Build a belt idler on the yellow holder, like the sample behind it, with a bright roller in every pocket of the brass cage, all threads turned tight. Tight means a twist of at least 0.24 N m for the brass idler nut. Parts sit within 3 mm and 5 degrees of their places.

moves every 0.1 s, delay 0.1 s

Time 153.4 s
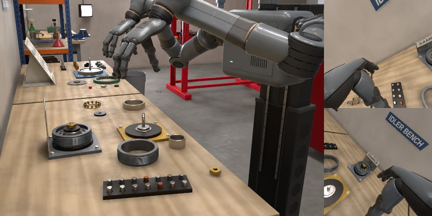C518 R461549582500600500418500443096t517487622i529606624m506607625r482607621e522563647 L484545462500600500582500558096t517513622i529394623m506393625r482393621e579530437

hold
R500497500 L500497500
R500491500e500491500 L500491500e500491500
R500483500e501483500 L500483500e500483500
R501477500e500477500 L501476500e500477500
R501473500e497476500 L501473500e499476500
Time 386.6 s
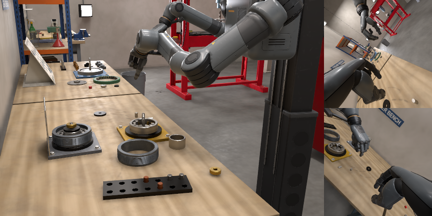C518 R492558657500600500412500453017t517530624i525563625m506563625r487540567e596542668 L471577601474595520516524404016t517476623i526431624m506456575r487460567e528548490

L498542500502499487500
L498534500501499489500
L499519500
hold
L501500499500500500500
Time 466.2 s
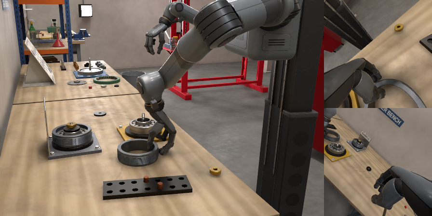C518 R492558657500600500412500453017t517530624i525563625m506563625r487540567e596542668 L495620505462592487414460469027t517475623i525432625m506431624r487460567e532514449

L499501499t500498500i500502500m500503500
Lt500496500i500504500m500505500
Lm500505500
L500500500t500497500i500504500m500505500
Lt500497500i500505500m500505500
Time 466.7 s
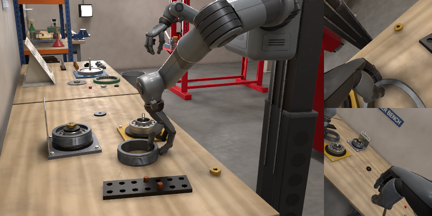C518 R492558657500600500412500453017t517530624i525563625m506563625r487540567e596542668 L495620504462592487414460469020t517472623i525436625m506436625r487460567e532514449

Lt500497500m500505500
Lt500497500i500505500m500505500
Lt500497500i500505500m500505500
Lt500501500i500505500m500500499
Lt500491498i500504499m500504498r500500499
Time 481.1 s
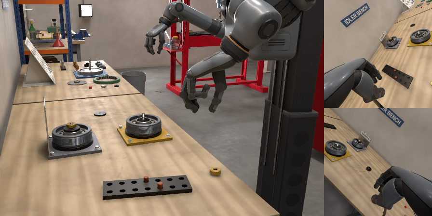C518 R492558657500600500412500453017t517530624i525563625m506563625r487540567e596542668 L524559431500600500597500477022t517473623i525434625m506434625r487460566e615460448

L501501497500498500500
hold
hold
R493500495500501500500t500499500i500502500m500502500
R485501489500502500500t500493500i501507500m500508500
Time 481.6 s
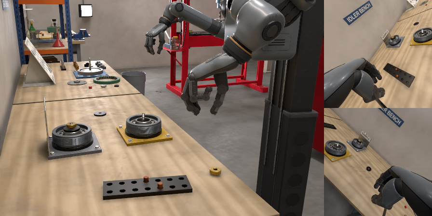C518 R492558657500600500412500453017t517530624i525563625m506563625r487540567e596542668 L525559429500600500598500480022t517473623i525434625m506434625r487460566e614460449

R476502483500503500500t500488500i501512500m500513500
R468503477500504500500t500484500i502516500m500517500
R462506472500505500500t500482500i502517500m500517500
R458509470500506501500t500484500i501515500m500515500
R456512469500507501500t500490500i501509500
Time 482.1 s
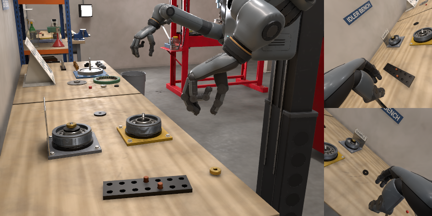C518 R476560645501600500408501460057t517511624i527584625m506584625r487540567e583540672 L525559429500600500598500480022t517473623i525434625m506434625r487460566e614460449

R457514468500507501500
R458517468500506501500
R458521469500506501500
R460524471500506501500
R461527471499506501500
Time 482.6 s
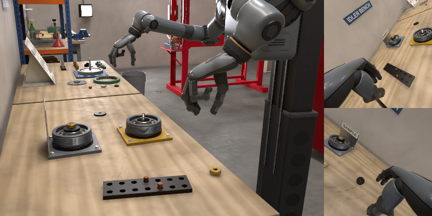C518 R453569629501600501404501471070t517503624i527590625m506590625r487540567e560540672 L525559429500600500598500480022t517473623i525434625m506434625r487460566e614460449

R463531472499506501500
R465535473500507501500
R468539475500507501500
R472542478500506501500
R478546483500506501500
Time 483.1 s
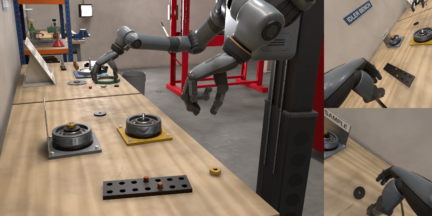C518 R435587616501600500401501483070t517503624i527590625m506590625r487540567e541549659 L525560429500600500598500480022t517473623i525434625m506434625r487460566e614460449

R484547487500506501500
R491541492500505501500
R497533496500503501500
R500525499
R501518500
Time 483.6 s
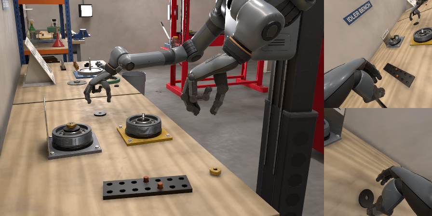C518 R428607611501600500400501491070t517503624i527590625m506590625r487540567e536556647 L525560429500600500598500480022t517473623i525434625m506434625r487460566e614460449

R501509500
hold
R500500500
hold
R500502500
R498509500
R497517500
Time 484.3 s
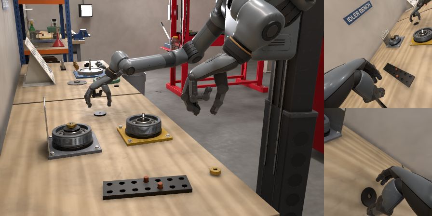C518 R428611611500600500400500491070t517503624i527590625m506590625r487540567e537558646 L525559429500600500598500480022t517473623i525434625m506434625r487460566e614460449

R498519499
R499516499
R500511500
R501507500
hold
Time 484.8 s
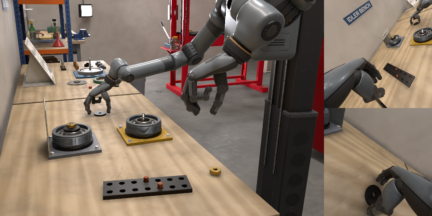C518 R427619610500600500400500491070t517503624i527590625m506590625r487540567e536560643 L525560429500600500598500480022t517473623i525434625m506434625r487460566e614460449

hold
R500501500
Rm500499500
Rm500499499
R500502500
R500504500
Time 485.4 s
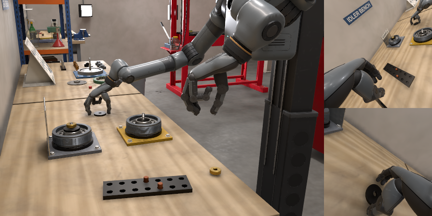C518 R427620610500600500400500492070t517503624i527590625m506590624r487540567e536560642 L525560429500600500598500480022t517473623i525434625m506434625r487460566e614460449

R500504500
R500500500500500500500
hold
Rm500500501
hold
